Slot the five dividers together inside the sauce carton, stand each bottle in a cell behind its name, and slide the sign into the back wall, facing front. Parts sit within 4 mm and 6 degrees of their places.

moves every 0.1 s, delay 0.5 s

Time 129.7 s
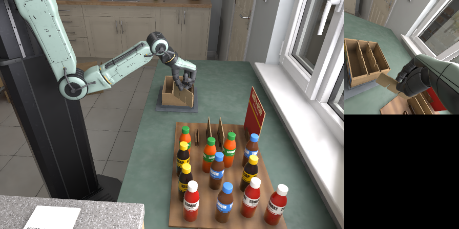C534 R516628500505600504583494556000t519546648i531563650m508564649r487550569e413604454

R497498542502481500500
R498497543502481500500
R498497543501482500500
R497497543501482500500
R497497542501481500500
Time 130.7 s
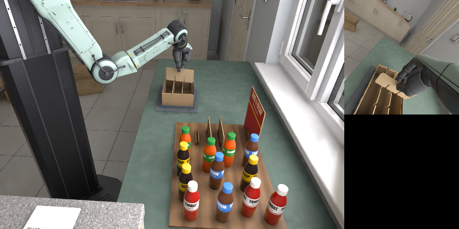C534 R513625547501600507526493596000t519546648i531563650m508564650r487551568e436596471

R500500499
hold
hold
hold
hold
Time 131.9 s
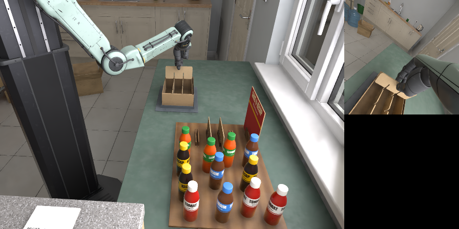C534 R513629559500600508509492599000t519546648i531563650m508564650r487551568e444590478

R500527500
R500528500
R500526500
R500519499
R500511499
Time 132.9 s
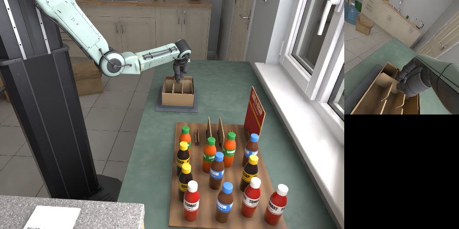C534 R513649559500600508511492599000t519546648i531563650m508564650r487551568e442591478

Rt500503499i499498499m500498499r500501500
R500500500t500499500i500501500m500501500r500499500
R500499500r500499500
Ri500501500m500501500
Rt500499500i500501500m500501500
Rt500497500i500503500m500503500
R500497500t500493500i500508500m500507500r500499503
R500494500t500491500i500511500m500510500r500499506
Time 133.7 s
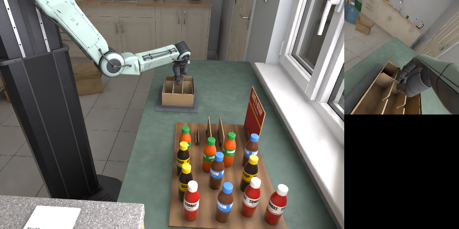C534 R512650559500600508511492599001t519545649i531564650m508565650r487551568e442591477

R500486500t500494500r500499508
R501480497500501500500r500499507
R504480485500506500500r500499505
R508485471500512500500r500499503
R511492463500515501500r500500502
R512497459499517501500
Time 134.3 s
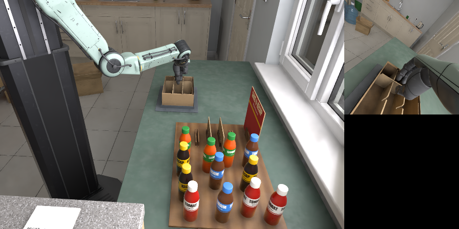C534 R512648559500600508511492599018t519537649i531574650m508574650r487549572e442592477

R512500458499517500500
R513500459499517500500
R513500459499518500500
R513500458499518500500
R512500458499518501500
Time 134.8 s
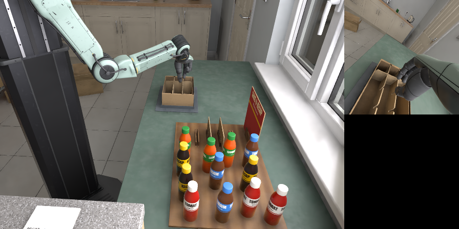C534 R516640546501600509529491595022t519535649i531576650m508577650r487548579e437595471

R513500459499517501500
R513500459499517500500
R513500458499518500500
R513500458498518500500
R512500459498518500500
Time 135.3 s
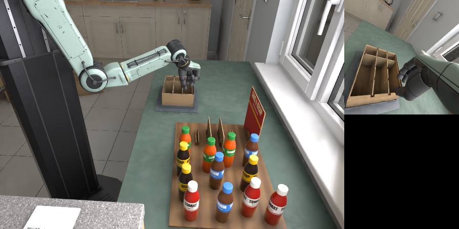C534 R523640523503600507560492580022t519535649i531576650m508577650r487549579e429600462

R512499459499517500500
R513499459499517500500
R513500459499518500500
R513500458499518500500
R513500459499518500500
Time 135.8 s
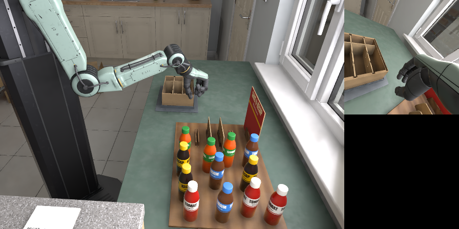C534 R530640500504600505583494555022t519535649i531576650m508577650r487549579e424602456

R513499459498517500500
R513499459498517500500
R513501461499517500500
R510507472499512500500
R506512483499507500500
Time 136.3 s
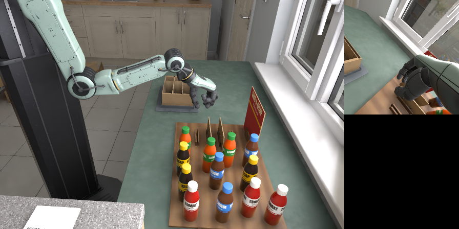C534 R537639476505600503597494524022t519535649i531576650m508577650r487549579e422602453

R502509492499504500500
hold
hold
R500508501t500502500i500497500m500498500
R500515500499499500500t500505500i500494500m500495500
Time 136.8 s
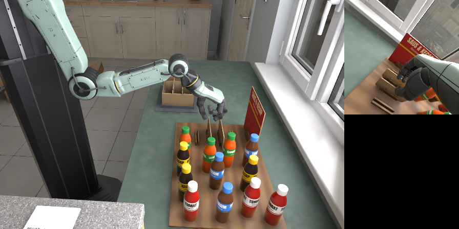C534 R543641457505600501600495496022t519535649i531576650m508577650r487549579e425602451

R500518500
R500515500t500504500i499494500m500495500
R499510500t500504500i499494500m500495500
R500504500t500504500i500494500m500495500
R500501500t500504500i500494499m500495500
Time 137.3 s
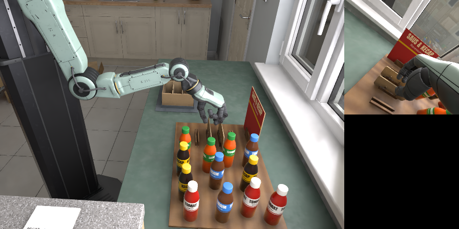C534 R543645456505600500600495494020t519536649i531575650m508576650r487549579e425602451

Rt500504500m500495500
Rt500504500i500497500m500495500
R500497500t500504499i499498499m500499499
R500486500t501508497i499495498m499498498r500500497
R499474502500499500500t501512495i498494497m499496497r500500496
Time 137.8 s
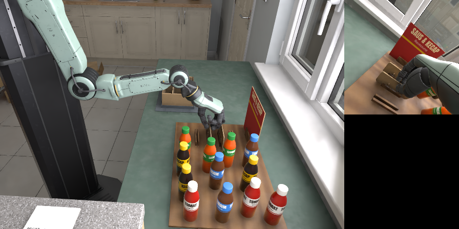C534 R543651456505600499600495495004t519543649i531565650m508567650r487549579e424602451

R496466511500495500500
R493466521500490500500t501511497i498493498m500495498r500500497
R490476530500485500500t502511497r500500497
R487488536501483500500i499493498r500500497
R486494537501482500500r500501497
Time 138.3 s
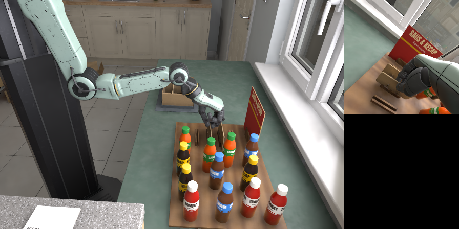C534 R543647456505600499600495495000t519546648i531563650m508564649r487549578e424602451

R486495538501481501500r500501497
R487494538501481501500
R487494538501482500500r500501497
R487494538501482500500
R487494537501481500500
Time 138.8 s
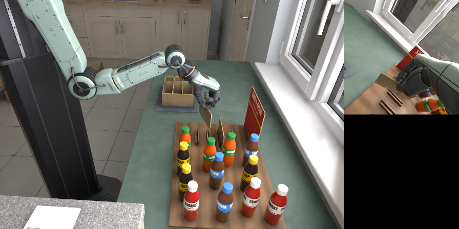C534 R538634470506600501598494519000t519546648i531562650m508564650r487549573e424602452

R487494537501481500500r500501499
R486495537501482501500
R486495538501482501500
R487494538501482500500
R487494537501482500500
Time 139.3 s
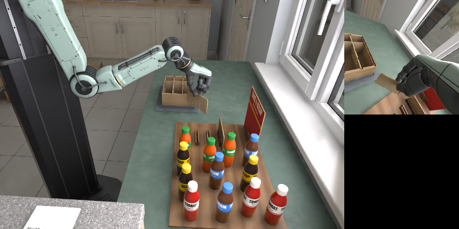C534 R531630492506600503585494552000t519546648i531562650m508564650r487550568e424602455

R487494537501482500500
R487493538501481500500
R487494537501481500500
R487494537501482500500
R487494537501482501500
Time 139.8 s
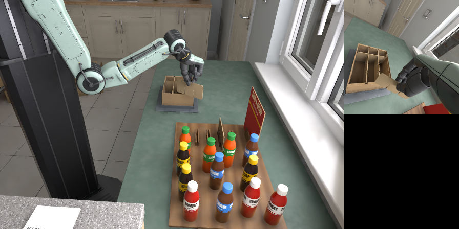C534 R524627512504600505563493578000t519546648i531562650m508564650r487551568e428600458

R487496537501482501500
R488499535501483500500
R492509525501489500500
R496517513501494500500
R498514504
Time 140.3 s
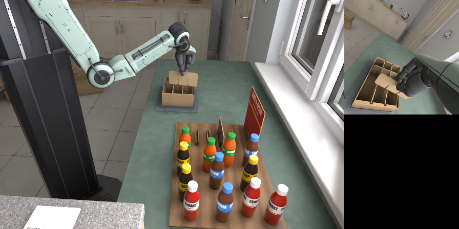C534 R516624533503600507531493595000t519546648i531562650m508564650r487551568e435597465

hold
hold
hold
hold
hold
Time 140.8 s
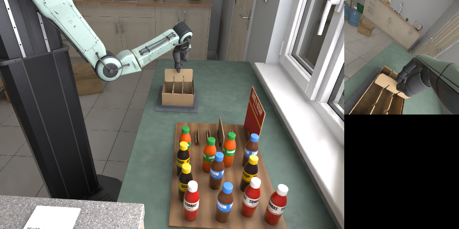C534 R512628547501600508509492599000t519546648i531562650m508564650r487551568e440594472

hold
R500500500500501501500
R500501500500502502500
R500503500500503502500
R500506499
R500509499
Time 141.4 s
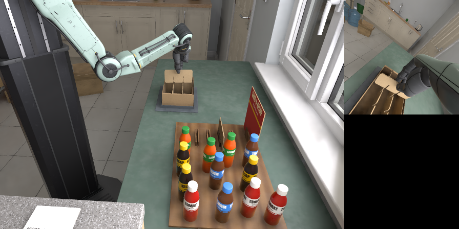C534 R512628547501600508510492599000t519546648i531562650m508564650r487551568e440594472

R500511500
R500514500
R500517500
R500523500
R500527500
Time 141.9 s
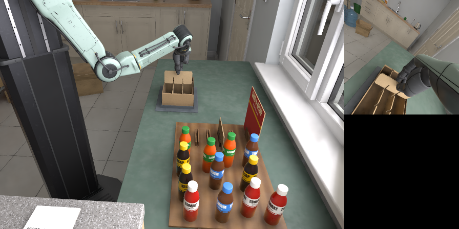C534 R512630547498600508513492599000t519546648i531562650m508564650r487551568e440594472

R499527500
R499523500
R499517499
R500511499
R500505500
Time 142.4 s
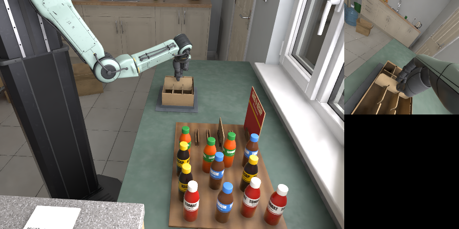C534 R512641547498600508513492599000t519546648i531562650m508564650r487551568e439595471

R500501500
hold
hold
Rt501506498i499497499m500498499
R500499500t499500500i500499500m500499500
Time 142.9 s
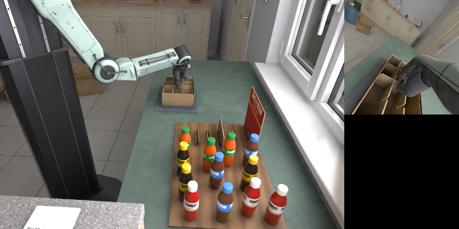C534 R512650547499600508513492599000t519546648i531562650m508564650r487551568e438595471

Rt500499500i500501500m500501500
hold
Rt500500499i500501500m500501500
Rt500499500i500502500m500502500
R500497500t500495500i500505500m500505500r500500501
R500493500t500492500i500512500m500509500r500498505
R500485499t501492500i500511500m500509500r500499506
R501478497500502500500t501496500r500499506
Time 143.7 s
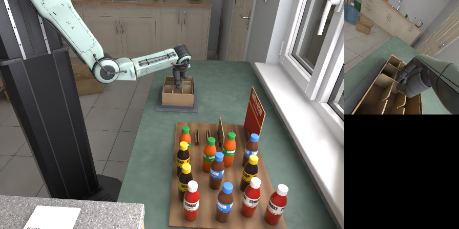C534 R512650547499600508513492599001t519544649i531564650m508566650r487551568e438595471

R507480485500508500500r500499506
R514487471499514501500r500499505
R518493463499517501500r500499504
R519497460500518500500
R519499460499518500500
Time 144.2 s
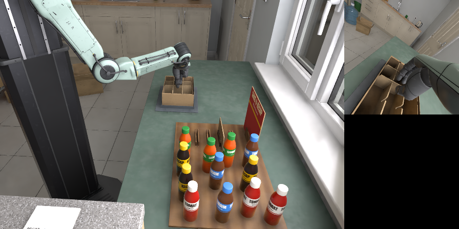C534 R512647547499600508513492599018t519537648i531574650m508574650r487550572e438595471

R519500460499519500500
R520499460499519500500
R519500460499519500500
R520499461499519499500
R519500461498518500500
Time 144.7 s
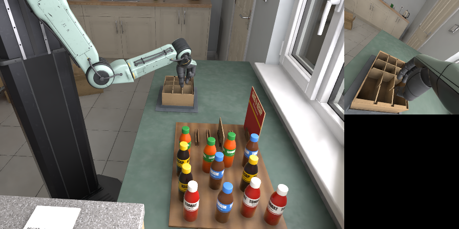C534 R519640531500600508538492592022t520535648i531576650m508577650r487548579e434598464

R519500460498518500500
R520499460499519499500
R520499460499519499500
R520499460499519500500
R520499461499519500500
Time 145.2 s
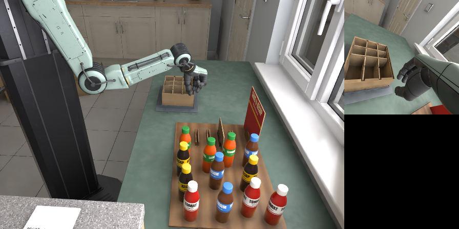C534 R530640509503600507568493573022t520535648i531576650m508577650r487548579e429600458

R520499461498519500500
R520499461498519500500
R520499461498519499500
R519500460499518499500
R519500462499518500500
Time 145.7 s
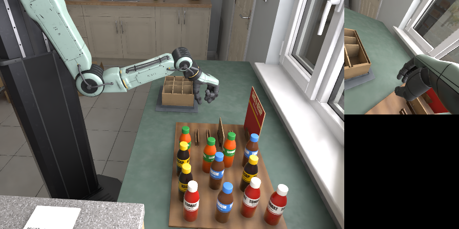C534 R540639486504600505590494544022t520535648i531576650m508577650r487548579e429600454

R515507472498514500500
R509512483498508500500
R504509492499504500500
hold
hold
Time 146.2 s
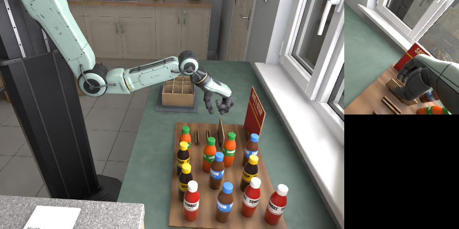C534 R552639461505600502600495506022t520535648i531576650m508577650r487548579e436598451

hold
R499508501500500499500t500501500i500497500m500498500
R500516501t500504500i500494500m500495500
R500518500i500494500m500495500
R500515500t500504500i500494500m500495500
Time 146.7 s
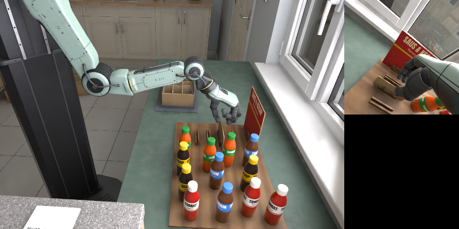C534 R556642455505600500600495494022t520535648i531576650m508577650r487548579e437598451

R499510500t499503500i500494500m500495500
R500504500t499503500i500494499m500495500
Rt500504500i500494499m500495500
Rt500504500m500495500
Rt500504500m500495500
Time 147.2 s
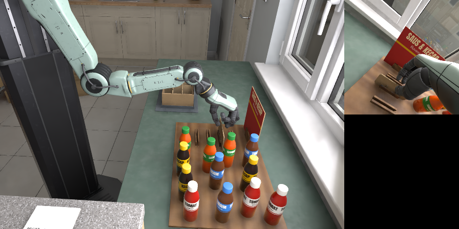C534 R556649455505600500600495494013t520539648i531571650m508572650r487548579e436598451

R500498500t500501500i499499500m500499500
R500487500t501506498i499497499m499498498r500500498
R498476502500499500500t501511496i498495498m499496497r500500496
R492476513500493500500t501512496i499494498
R486482525500486500500i499493498m500494498r500500496
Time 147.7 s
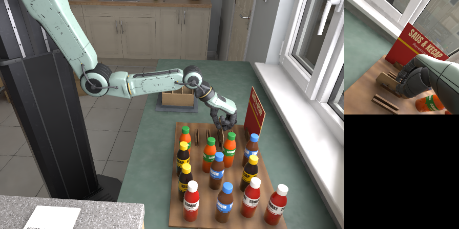C534 R555651455506600500600494494002t519543649i531563650m508565650r487548579e436598451

R483488530500483500500r500500497
R481491531501482500500r500500497
R481492532501482500500m499495497r500501497
R482492532501482500500
R482493532501482501500r500501497
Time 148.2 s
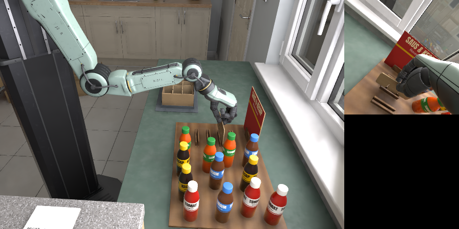C534 R554643457506600500600494499000t519545648i530563650m508563649r487548576e435598451

R482492532501482501500
R482492531501482501500r500501497
R481492532501482501500
R481492532501482500500
R482492532501482500500r499501499
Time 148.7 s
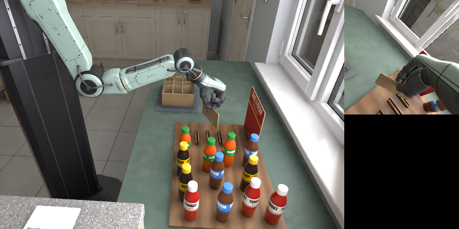C534 R543636477507600502594493535000t519545648i531562650m508563649r487549571e429600453

R482492532501482501500
R482492532501482501500
R482492531501483500500
R482492532501482500500
R482492532501482501500
